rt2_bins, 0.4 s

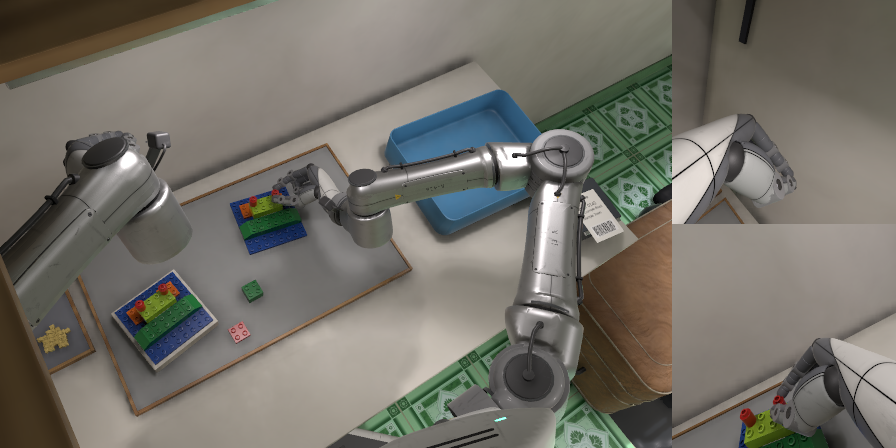R 658 -171 74, 49 65 -58, 80 -60 0, 2, tips 16 37 134, 18 63 135, 7 48 68, -11 47 60. L 697 82 378, 63 -53 -57, -64 -77 0, 0, tips 17 -43 133, 19 -56 136, 7 -47 74, -11 -45 66. Camera 160 162 1065, 33 -35 -88, -56 -82 12

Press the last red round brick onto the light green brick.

0 127 127 136 128 128 128 243 127 118 131 126 136 130 128 128 128 128 128 128 128 128 128 128 128 128 255 128 128 128 128 128 128 128 128 128 128 128 128
